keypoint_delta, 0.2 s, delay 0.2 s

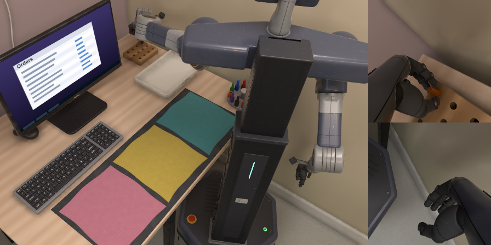R 588 1340 855, -4 95 -29, 12 30 95, 30, tips 15 24 125, 21 69 125, 4 69 125, -12 70 122, -28 72 109. L -185 1068 1538, 0 100 0, 42 0 -91, 19, tips 15 -30 124, 24 -63 125, 7 -64 126, -10 -40 66, -22 -40 59. Base. Camera 1843, 3 74 67, 100 -4 0

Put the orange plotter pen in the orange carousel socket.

R500500500501502504500499496t500500500i500500500m500500501r500501500l501500500 L500500500495501511505501489t500493500i500507500m500509500r500500500l501500500 B500500500
